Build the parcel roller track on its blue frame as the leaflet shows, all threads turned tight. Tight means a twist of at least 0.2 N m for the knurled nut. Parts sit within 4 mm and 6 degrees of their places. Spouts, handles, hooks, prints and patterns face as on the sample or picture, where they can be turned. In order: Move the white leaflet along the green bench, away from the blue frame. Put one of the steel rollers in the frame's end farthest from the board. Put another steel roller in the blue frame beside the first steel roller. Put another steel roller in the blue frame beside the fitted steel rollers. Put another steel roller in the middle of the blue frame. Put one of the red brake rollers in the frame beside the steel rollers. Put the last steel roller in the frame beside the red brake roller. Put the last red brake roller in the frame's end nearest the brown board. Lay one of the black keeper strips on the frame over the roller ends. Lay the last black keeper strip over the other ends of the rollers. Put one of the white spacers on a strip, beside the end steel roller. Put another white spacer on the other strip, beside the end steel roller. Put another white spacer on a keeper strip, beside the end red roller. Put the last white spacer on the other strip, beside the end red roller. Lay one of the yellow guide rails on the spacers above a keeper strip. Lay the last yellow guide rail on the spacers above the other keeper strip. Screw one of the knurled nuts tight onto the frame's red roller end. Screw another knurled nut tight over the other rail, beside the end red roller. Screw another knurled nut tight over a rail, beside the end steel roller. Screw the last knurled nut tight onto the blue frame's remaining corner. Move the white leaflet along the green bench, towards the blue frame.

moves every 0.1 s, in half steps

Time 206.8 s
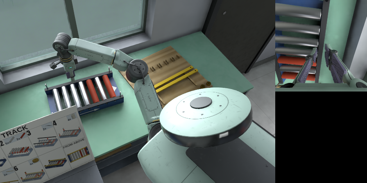C555 R420748444500600500450500587023e510708426

B514510535
hold
hold
hold
hold
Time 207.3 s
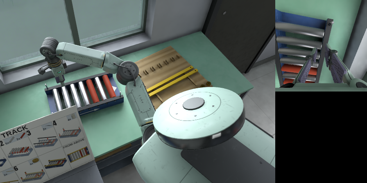C555 R412748438500600500447500585023e499708423

hold
hold
hold
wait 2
E491500
E472501
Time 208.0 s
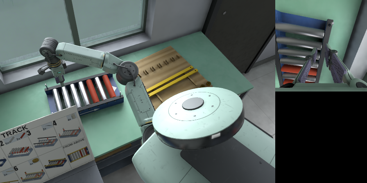C555 R412748438500600500446500584023e499708423

E453502
E449503
hold
hold
hold
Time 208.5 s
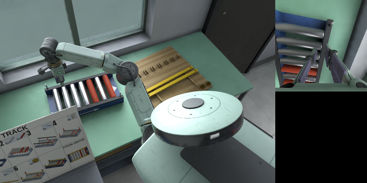C555 R412748438500600500446500584023e499708423

hold
hold
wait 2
R500488500
R504476502500500500503
R521464511
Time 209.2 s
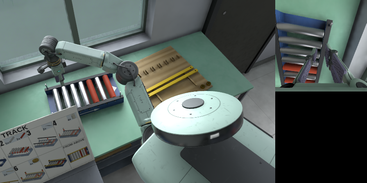C555 R412745438500600500446500584026e498707422

R545462525
R576472541
R597486552500498500500
R606498556
R605500558
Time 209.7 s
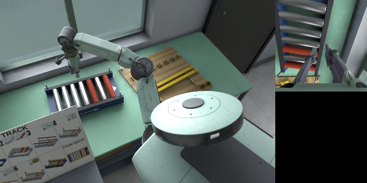C555 R431740448500600501446499584026e516704427

R607502559
R604500555498498499500
R608500557
R605500558
R605500558
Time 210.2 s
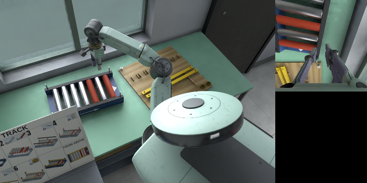C555 R461740465500600500445500583026e538705429

R605500558501498498500
R604504555
R604512555500498500500
R588536547
R569558537
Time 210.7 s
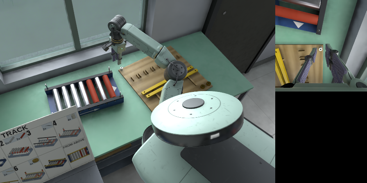C555 R486745478499600500444500583026e555709427

R540570523
R517562511
R505546503
R502530501
R500512500
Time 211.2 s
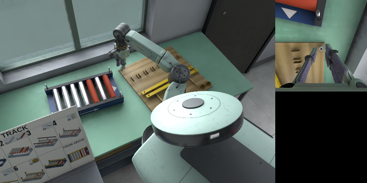C555 R490757480500600500444500583026e561716428

R498504499
hold
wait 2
R500506500
R500514500
R500524500
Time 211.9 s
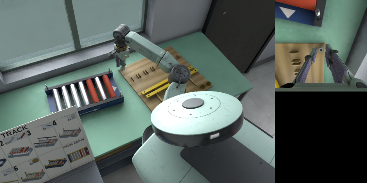C555 R490759480500600500444500583026e561717428

R500528500
R500524500
R500516500
hold
hold
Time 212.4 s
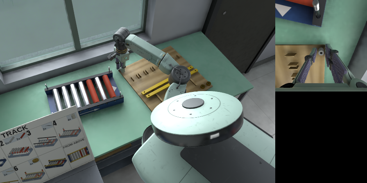C555 R490764480500600500444500583026e562719428

R500500500500500500481
hold
hold
hold
hold
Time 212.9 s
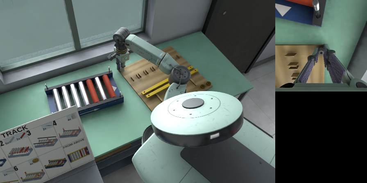C555 R490764480500600500444500583014e562719428

hold
hold
hold
R500488500
R500474500
R500452500
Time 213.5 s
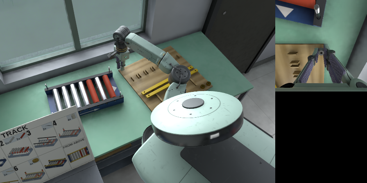C555 R490760480500600500444500583014e562718428

R496432498
R480418490
R456416480
R430436466
R412458457
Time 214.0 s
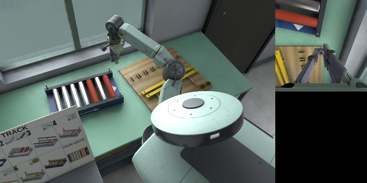C555 R479742475500600500444500583014e553709428

R402480455
R400492454
R398500453
R399500451
R397500450
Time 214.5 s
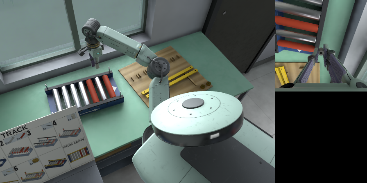C555 R456740464500600500444500583014e535706429

R400500454500500500500
R400500454
R400500454
R397500450
R398500453
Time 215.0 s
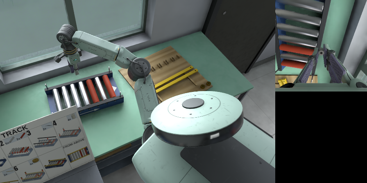C555 R427740450501600499444501583014e512705426

R398500453
R400502454
R405502454
R414500458
R428500465
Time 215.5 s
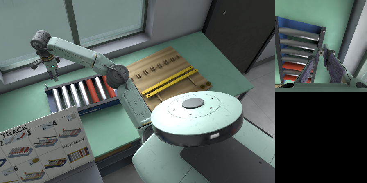C555 R405740440501600499444501583014e488706416

R444500474
R462500483
R476500490
hold
hold
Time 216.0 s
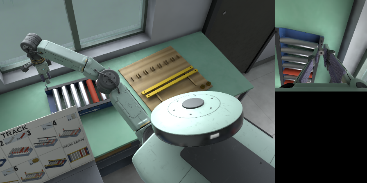C555 R396740435500600500444500583014e478707409

hold
hold
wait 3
R493500496
R487502491
R483506489
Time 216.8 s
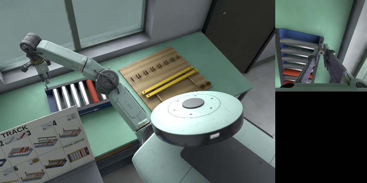C555 R395740435500600500444500583014e476708408

R483510489
R489510495500508500500
R495508497500516500500
R500506500500520500500
R502506501500518500500
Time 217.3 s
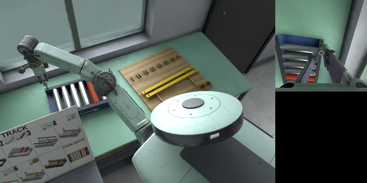C555 R392742433500600500450500586014e474709407

R500506500500518500500
R500506500500518500500
R500504500500512500500
hold
R500500500500502500500
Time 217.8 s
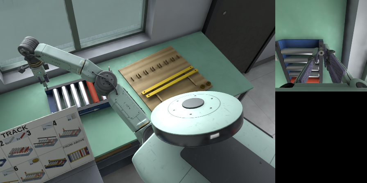C555 R392744433500600500462500592014e475709408

hold
hold
R500510500
R500518500
R500518500
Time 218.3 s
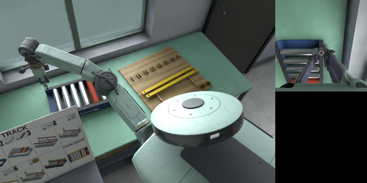C555 R392745433500600500462500593014e476710409

R500506500
hold
hold
R500506500
R500512500
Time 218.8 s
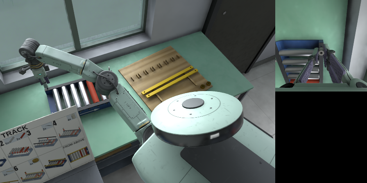C555 R393747433500600500462500593014e476710409

R500518500
R500522500
R500524500
R500520500
R500514500
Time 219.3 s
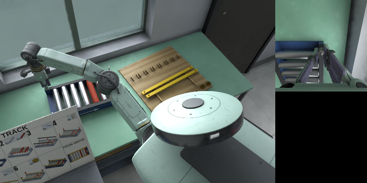C555 R392752433500600500462500593014e477712412

R500508500500500500512
R500506500
hold
hold
hold
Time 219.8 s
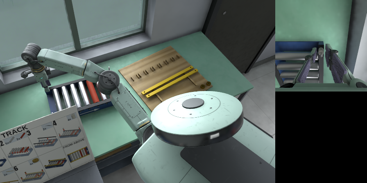C555 R392753433500600500462500593026e478713412

hold
R503492499
R510484498
R529478492
R548482486
R564490481
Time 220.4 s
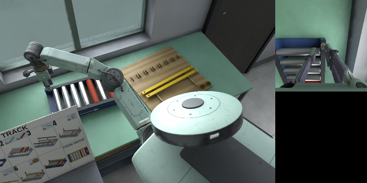C555 R397750433499600501463499593029e484710416

R573494472
R565496474
R550500485
R532502490
R522500493
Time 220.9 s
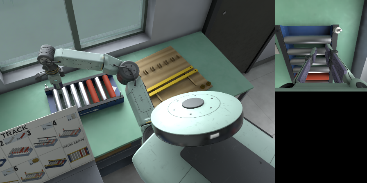C555 R412749428500600500462499593026e500708423

hold
hold
hold
hold
B499500499
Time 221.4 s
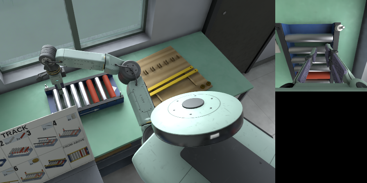C555 R413749428500600500462500593026e501708424

B491503496
B476508489
B461514482
B451517478
B451517478
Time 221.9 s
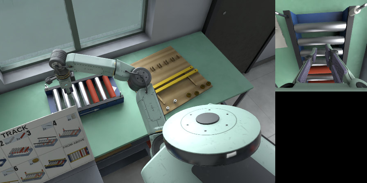C555 R427749420500600500467500594026e513708414

B460514482
B474509488
hold
hold
hold
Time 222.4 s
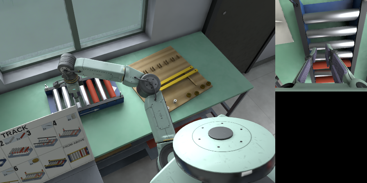C555 R435750416500600500470500595026e523708405

hold
hold
hold
hold
R500488500
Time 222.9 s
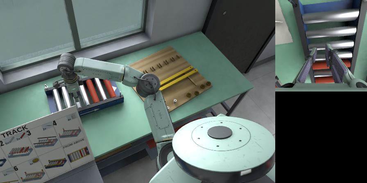C555 R435749416500600500470500595026e522708406

R504476500
R527464498
R554464496
R587474495
R607488492500498500500
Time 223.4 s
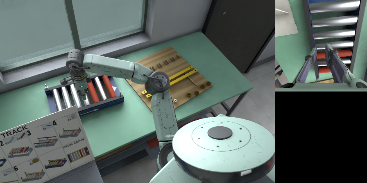C555 R445742415500600500469500595026e532704406

R616500492
R619506490
R619508490
R620510491
R618508492
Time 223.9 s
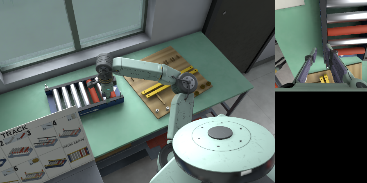C555 R474743413499600501469499595026e562704407

R620510491498498499500
R619508490
R619510490
R616508492
R620510493e604514441
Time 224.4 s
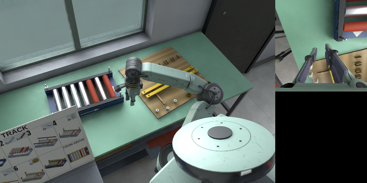C555 R508746411499600501468499595026e591710398

R620510493e604504426
R619514490e598508419
R610522489498498499500e590504412
R598530493e574512420
R573538496e554522442
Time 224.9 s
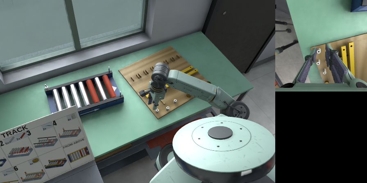C555 R535751409499600500467500594026e616712378

R546542498e535514458
R524536499e519494469
R509526499e508486482
Re501490492
R500506500
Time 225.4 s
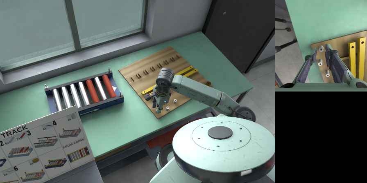C555 R540758408500600500467500594026e621713371

hold
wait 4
R497500501
hold
hold
hold
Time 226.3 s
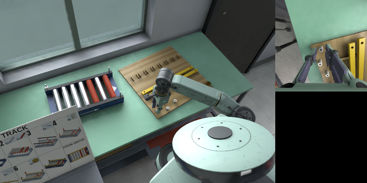C555 R539758408500600500467500594026e621713371

R502506501
R502514501
R500522500
R500526500
R500522500
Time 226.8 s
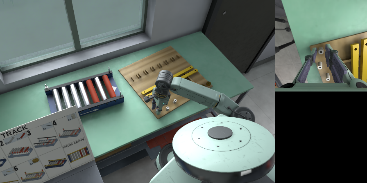C555 R540763409500600500467500594026e621715371

R500514500
R500506500
hold
hold
R500500500500500500482
hold
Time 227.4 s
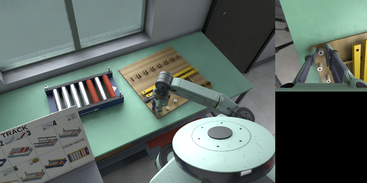C555 R540764409500600500467500594025e621716371

hold
hold
hold
hold
hold
hold
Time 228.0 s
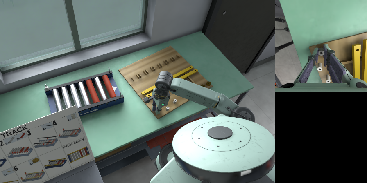C555 R540764409500600500467500594014e621716371

R500488500
R500472500
R500446500
R494424500
R469412496
